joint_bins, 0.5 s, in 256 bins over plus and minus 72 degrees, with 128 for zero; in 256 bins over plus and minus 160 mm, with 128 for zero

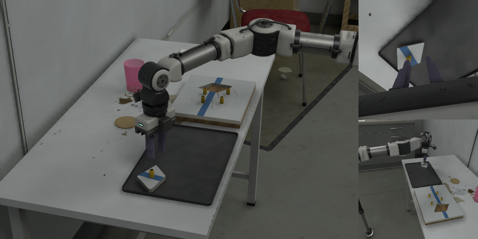R joints -16 94 -98 60 98 -85 80, 701 468 834, 0 0 -100, -9 -100 0, 32. Torso joints 586. Base. Camera -168 1554 1701, 52 -71 -48, -81 -59 0

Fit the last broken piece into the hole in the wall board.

120 126 126 118 129 129 126 75 129 128 128 128
